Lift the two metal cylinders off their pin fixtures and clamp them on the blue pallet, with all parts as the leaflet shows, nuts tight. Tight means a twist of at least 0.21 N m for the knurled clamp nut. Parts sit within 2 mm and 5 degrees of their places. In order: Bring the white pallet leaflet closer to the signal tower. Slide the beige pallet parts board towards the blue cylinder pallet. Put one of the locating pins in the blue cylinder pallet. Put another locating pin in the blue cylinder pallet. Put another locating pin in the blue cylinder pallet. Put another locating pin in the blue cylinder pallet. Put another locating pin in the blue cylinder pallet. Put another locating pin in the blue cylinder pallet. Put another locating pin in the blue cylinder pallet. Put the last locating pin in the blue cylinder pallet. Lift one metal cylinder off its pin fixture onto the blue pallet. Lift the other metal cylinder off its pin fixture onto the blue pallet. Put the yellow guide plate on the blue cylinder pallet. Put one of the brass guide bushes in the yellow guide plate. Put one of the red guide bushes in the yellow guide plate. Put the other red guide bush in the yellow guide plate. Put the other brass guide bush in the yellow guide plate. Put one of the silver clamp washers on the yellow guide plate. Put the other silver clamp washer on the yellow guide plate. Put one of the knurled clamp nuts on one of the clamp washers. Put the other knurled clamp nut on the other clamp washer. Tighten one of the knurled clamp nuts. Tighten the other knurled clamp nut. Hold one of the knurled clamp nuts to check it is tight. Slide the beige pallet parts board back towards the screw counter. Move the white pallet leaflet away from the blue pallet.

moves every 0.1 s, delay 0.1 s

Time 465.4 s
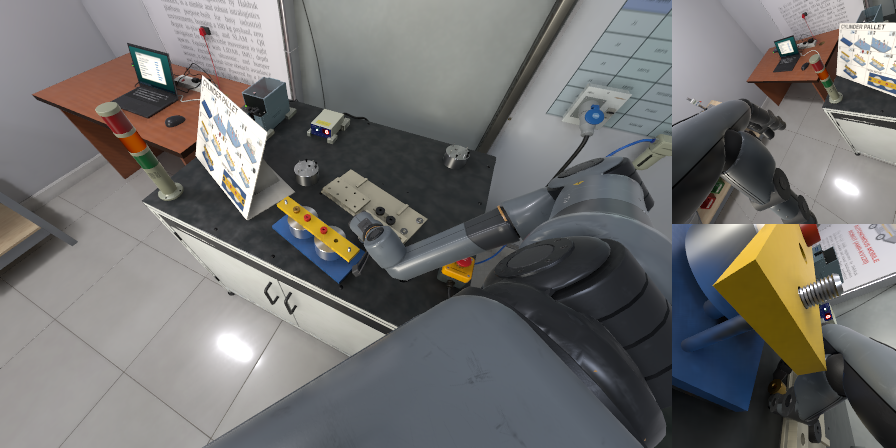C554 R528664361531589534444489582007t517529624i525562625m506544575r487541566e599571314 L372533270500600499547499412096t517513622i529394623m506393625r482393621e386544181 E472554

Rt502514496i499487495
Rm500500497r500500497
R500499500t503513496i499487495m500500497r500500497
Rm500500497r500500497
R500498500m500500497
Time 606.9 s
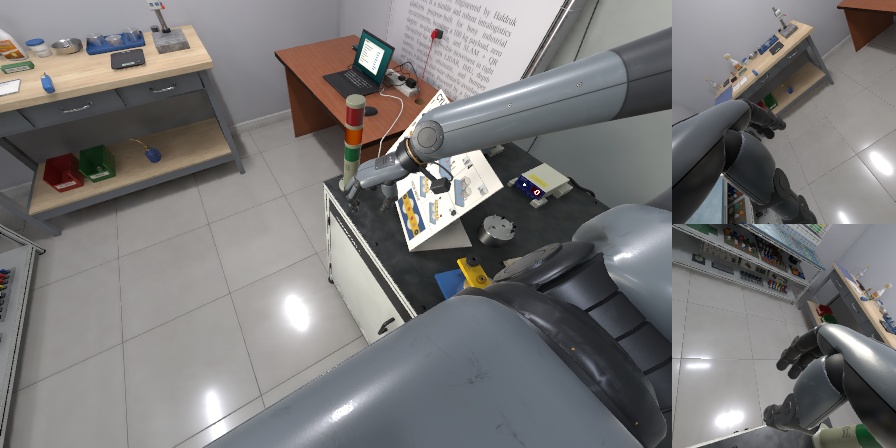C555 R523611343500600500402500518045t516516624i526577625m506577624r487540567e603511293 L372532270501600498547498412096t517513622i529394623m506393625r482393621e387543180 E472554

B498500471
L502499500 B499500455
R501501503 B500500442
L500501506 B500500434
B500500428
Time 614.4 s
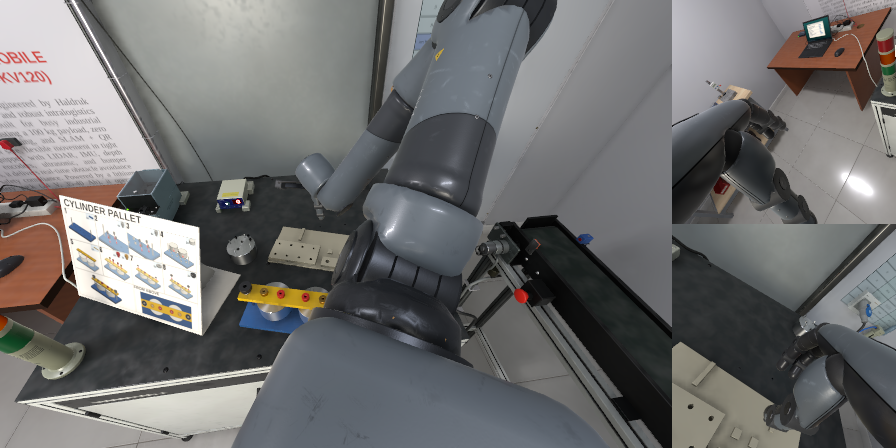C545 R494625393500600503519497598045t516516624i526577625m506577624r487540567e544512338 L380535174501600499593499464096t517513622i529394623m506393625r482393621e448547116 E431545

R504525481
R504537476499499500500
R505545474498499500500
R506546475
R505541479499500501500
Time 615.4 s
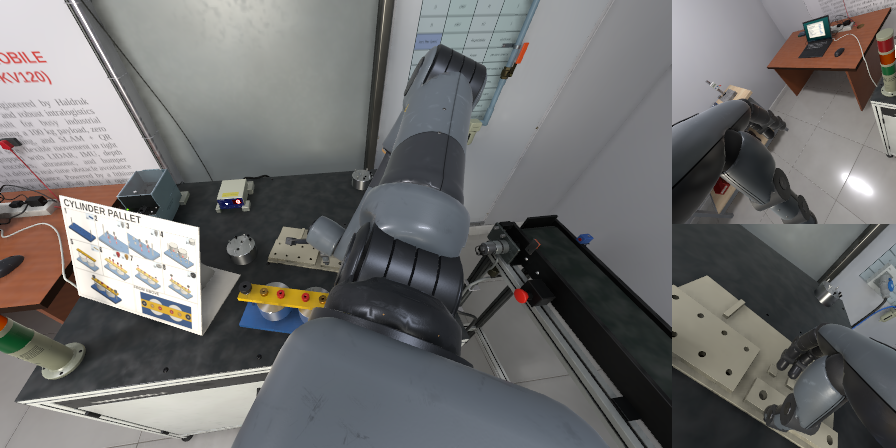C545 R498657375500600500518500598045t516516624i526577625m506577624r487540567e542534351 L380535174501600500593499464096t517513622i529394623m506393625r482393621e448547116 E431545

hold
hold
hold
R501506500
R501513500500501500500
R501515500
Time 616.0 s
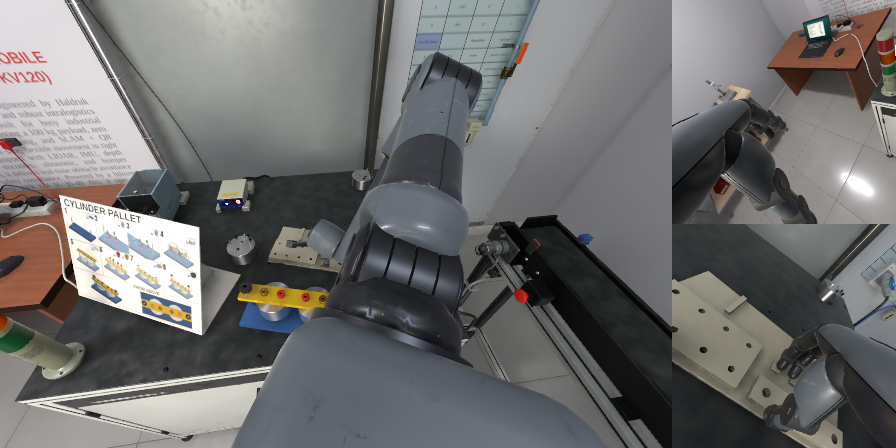C545 R498659375500600500518500598045t516516624i526577625m506577624r487540567e542535351 L380535174501600500593499464096t517513622i529394623m506393625r482393621e448547116 E431545

R500513501
R500510500
R500508499
hold
hold
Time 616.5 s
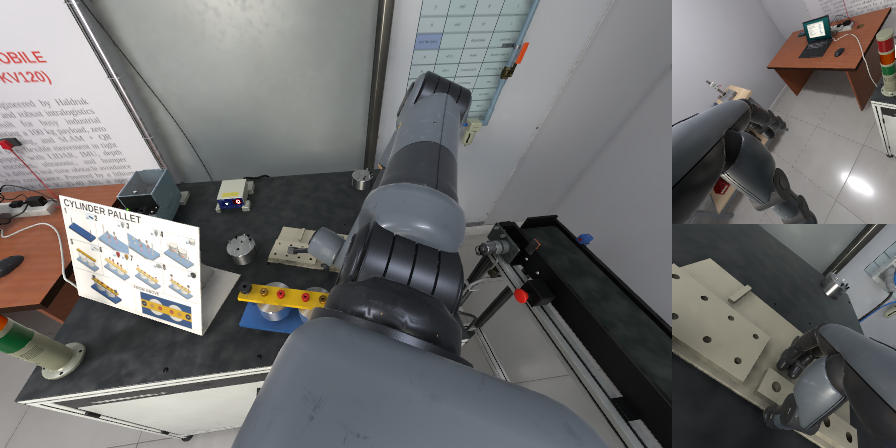C545 R498665375500600500519500598044t516516624i526576625m506577624r487540567e541541353 L380535174501600500593499464096t517513622i529394623m506393625r482393621e448547116 E431545

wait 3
R500500501
hold
R500500501
Ri500502500
hold
hold
Rt500505500i500496500m500495500
hold
Rt500505500i500496500
Rt500504500i500496500m500495500
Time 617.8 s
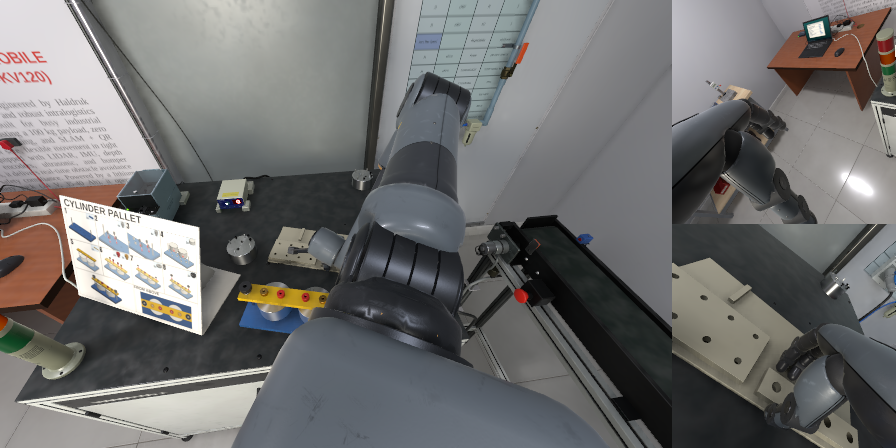C545 R498665375500600500519500598038t516519624i526573624m506573624r487540567e541542353 L380535174501600499593499464096t517513622i529394623m506393625r482393621e448547116 E431545

Rt500499500i500496500m500495500
Ri500496500
Ri500496500m500495500
Ri500496500m500501500
Rt501507499i500498499m500498499
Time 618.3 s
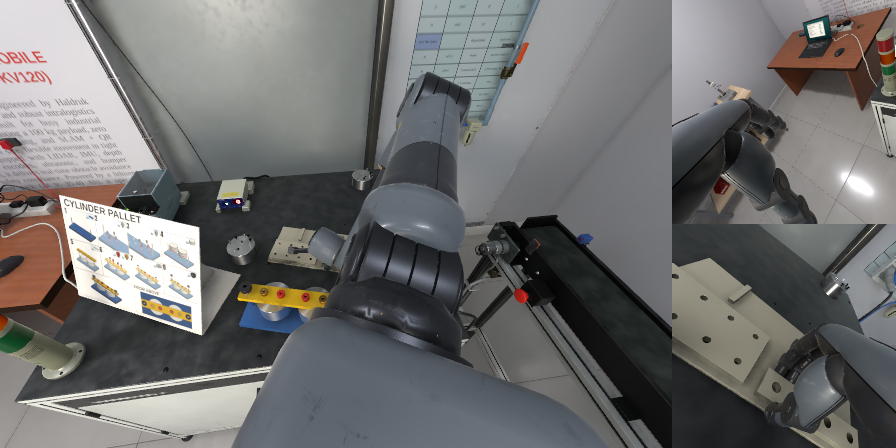C545 R498665375500600500519500598033t516519624i525568625m506568625r487540567e541542353 L380535174501600499593499464096t517513622i529394623m506393625r482393621e448547116 E431545

Rt502517496i500494498m500494497r500500498
Rt503527493i499489497m500488496r500500497
Rt502527492i499487496m500487495
Ri499486496r500500497
Rm500487495r500500497
hold
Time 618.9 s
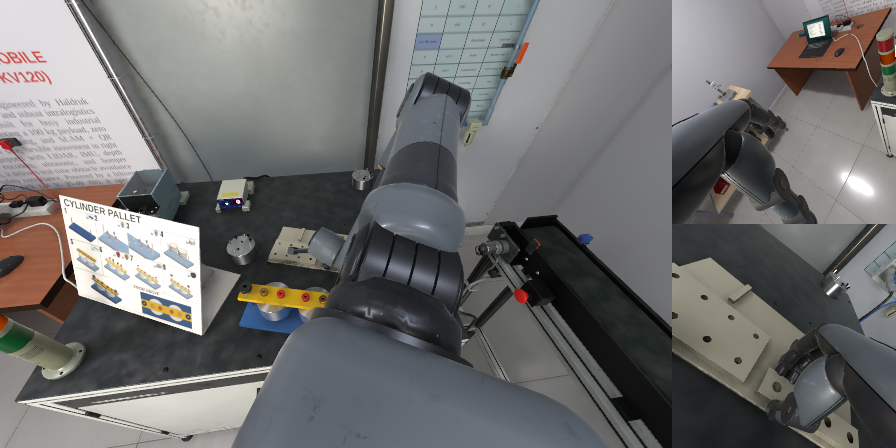C545 R498665375500600500519500598028t516522623i525567624m506567624r487540564e541542353 L380535174501600499593499464096t517513622i529394623m506393625r482393621e448547116 E431545

Rr500500497
hold
R500499501
R500499503r500501497
R499499506501499500500
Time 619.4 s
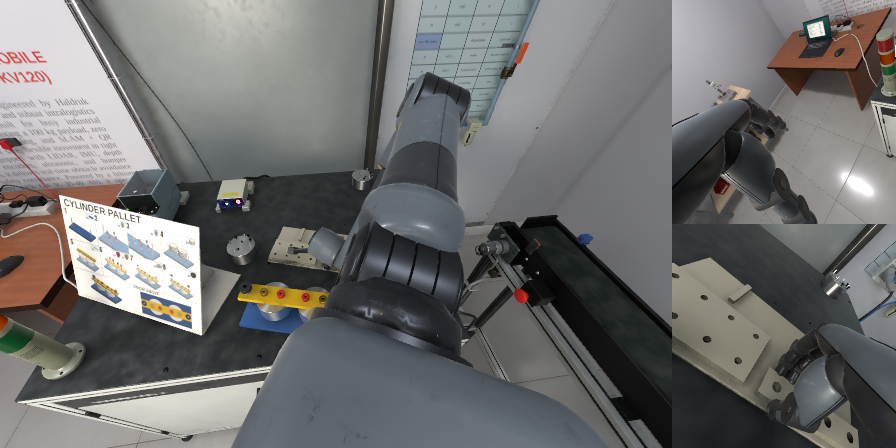C545 R498665375500600500519500598028t516522623i525567624m506567624r487540559e541542353 L380535174501600499593499464096t517513622i529394623m506393625r482393621e448547116 E431545

R498499508
R497499510500499500500
R497499512500498500500t504527492r500502499
R496499516500498500500
R494499519500498500500
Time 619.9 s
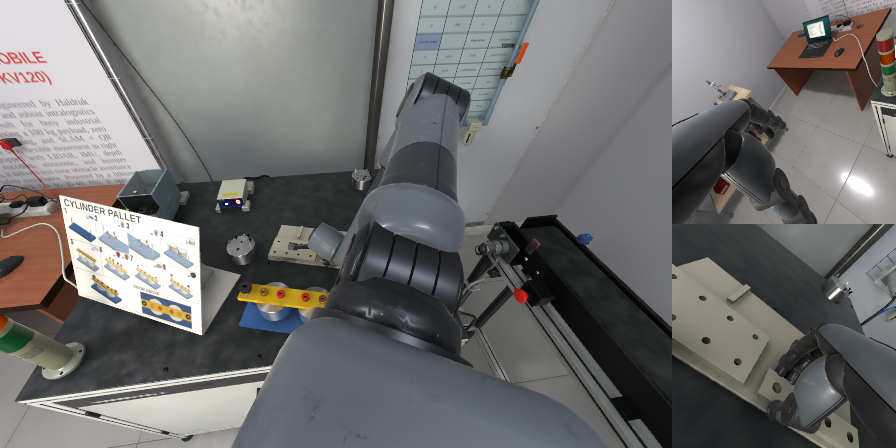C545 R497665380500600500517500599028t516522623i525566624m506567624r486542556e541542353 L380535174501600500593499464096t517513622i529394623m506393625r482393621e447547116 E431545

R493499523500497500500
R493499526500497500500
R494499529501497500500
R493500531501496500500
R492500532500496500500
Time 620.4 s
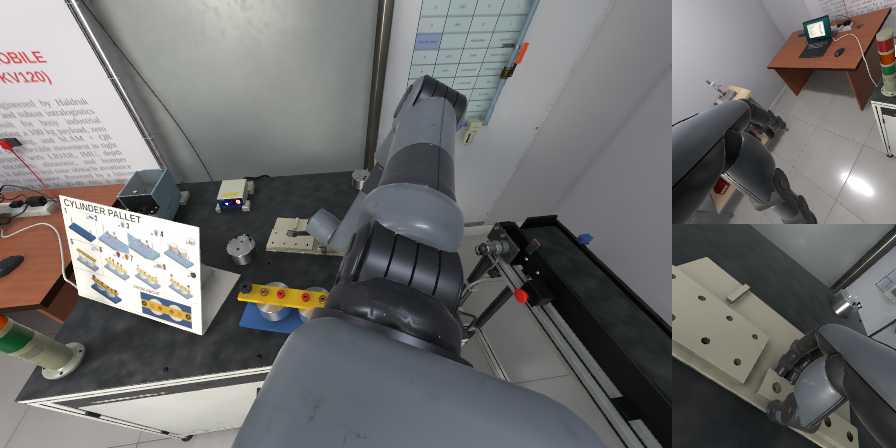C545 R494665391500600500512500599028t516522623i525566624m506567624r486543556e540543353 L380535174501600500593499464096t517513622i529394623m506393625r482393621e448547116 E431545

R491500532500497500500
R492500533501497500500
R492500532501496500500
R493500532500496500500
R492500532500497500500
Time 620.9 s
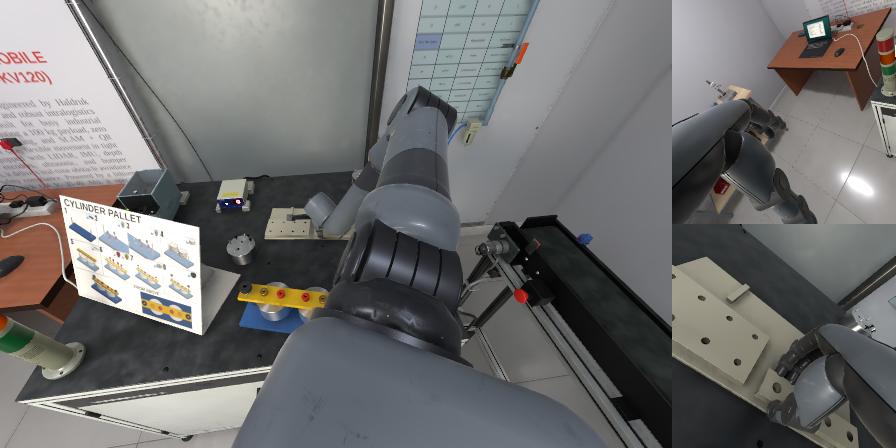C545 R490665410500600500504500600028t516522623i525566624m506567624r486543556e538547355 L380535174501600500593499464096t517513622i529394623m506393625r482393621e448547116 E431545

R492500532501497500500
R491501532501497500500
R492501532500497500500
R492501532500496500500
R492501532501496500500
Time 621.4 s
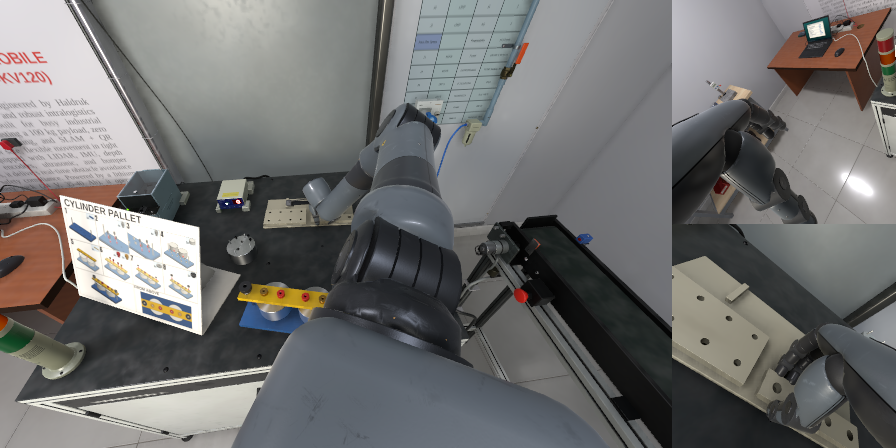C545 R486664427501600499498501600028t515521623i525566624m506566624r486543556e534554356 L380535174501600500593499464096t517513622i529394623m506393625r482393621e447547116 E431545

R492501533501497500500
R492501532501497500500e481515502
R493501530500497500500
R493501527500497500500
R494501523501498500500
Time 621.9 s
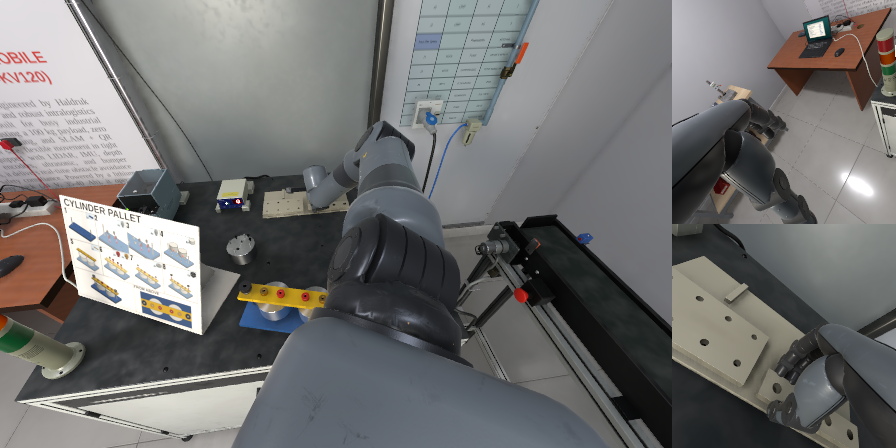C545 R482664443500600499491501600028t515521623i525566624m506566624r486543556e525562358 L380535174501600500593499464096t517513622i529394623m506393625r482393621e447546116 E431545

R495501519501499500500
R496501515501499500500
R497501512
R498501510500499499500
R498501509t506528492i499489497
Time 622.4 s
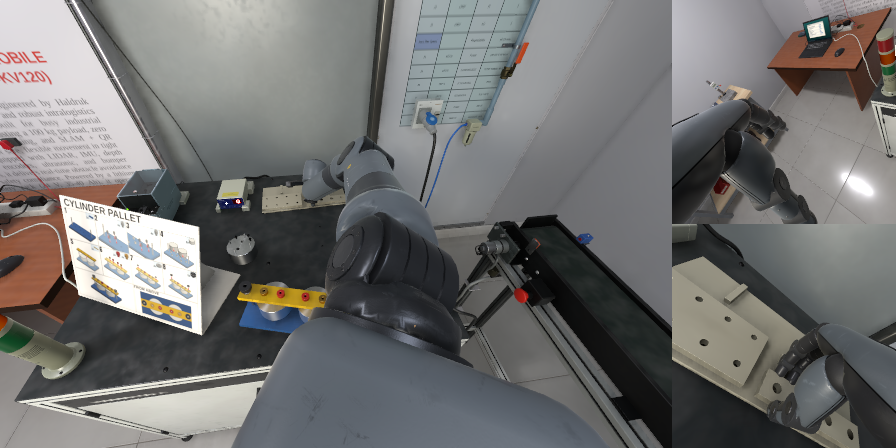C545 R480664451500600500488500599028t515521623i525566624m506566624r486543556e517569357 L380535174501600500593499464096t517513622i529394623m506393625r482393621e447546116 E431545

R498501507501500500500
R499501505501500500500
hold
hold
R500501501
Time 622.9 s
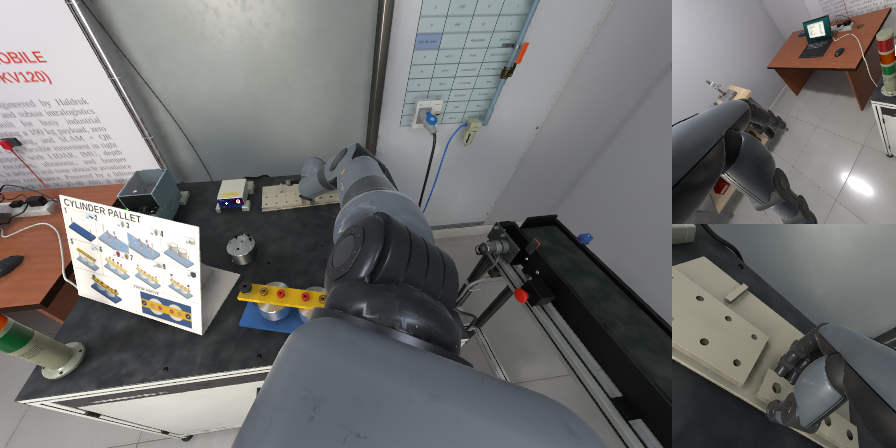C545 R479664453500600500487500599028t516521623i525566624m506566624r486543556e513572356 L380535174501600500593499464096t517513622i529394623m506393625r482393621e447546116 E431545

hold
Rt503515497i500494498m500494498
R500500501t501500500i500499500m500499500
Rt500499500i500501500m500501500
R500500501t500499500i500502500m500502500
R500497500t500499500i500503500m500503500
R500494500t500499500i500503500m500503500
R501489500t501495500i501508500m500508500r500498504
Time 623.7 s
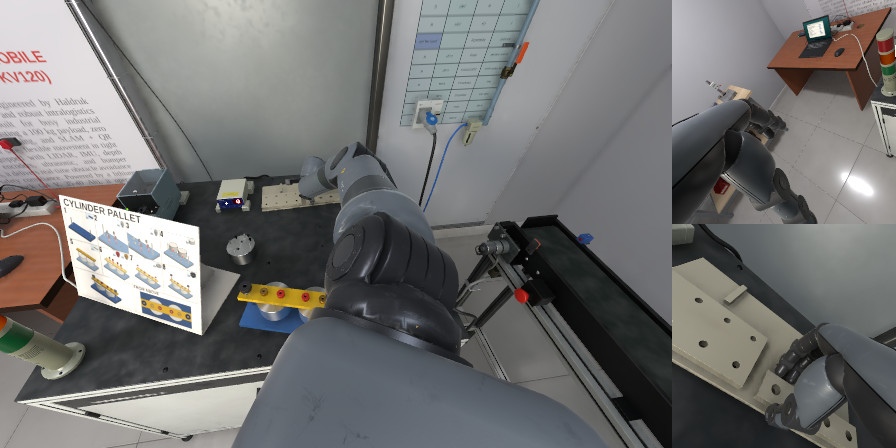C545 R479663453500600500487500599035t515518623i525568624m506569624r486543556e514572356 L380535174501600499593499464096t517513622i529394623m506393625r482393621e448546116 E431545

R501484500t501497500i501508500r500499505
R500480500t501499500r500499505
R500479499r500499506
R500484499
R500492500t500501500r500499504
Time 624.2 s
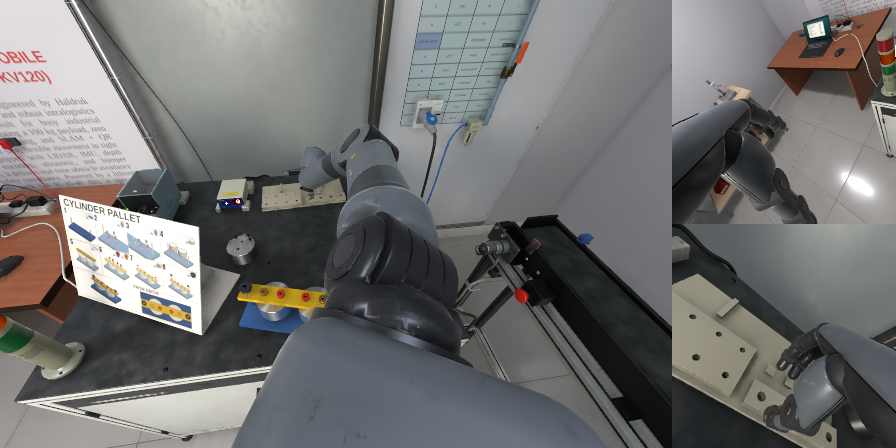C545 R480654453500600501488499599045t516515623i526577624m506576624r487541563e518564358 L380535174501600499593499464096t517513622i529394623m506393625r482393621e448546116 E431545

hold
hold
Rr500500501
hold
R500500499
hold
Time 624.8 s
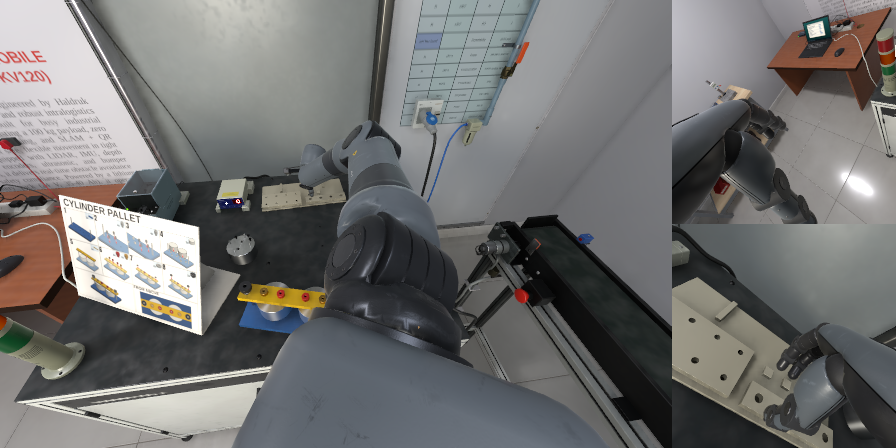C545 R480653453500600500487500599044t516516623i526577624m506576624r487541567e519562358 L380535174501600499593499464096t517513622i529394623m506393625r482393621e448546115 E431545

R500500499
hold
hold
hold
R500496500e498494500 L500496500e500496500
